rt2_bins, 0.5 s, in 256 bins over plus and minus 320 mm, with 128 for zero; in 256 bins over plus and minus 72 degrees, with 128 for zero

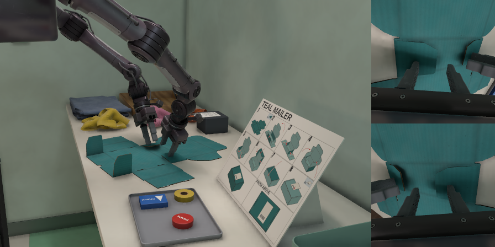R 519 -73 37, 0 50 -87, 0 -87 -50, 50. L 517 40 38, 0 -50 -87, 0 -87 50, 50. Base. Camera -248 -1268 535, 56 78 -27, 82 -58 1

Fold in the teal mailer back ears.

0 128 117 137 112 128 128 138 128 139 137 143 128 128 139 128 128 128
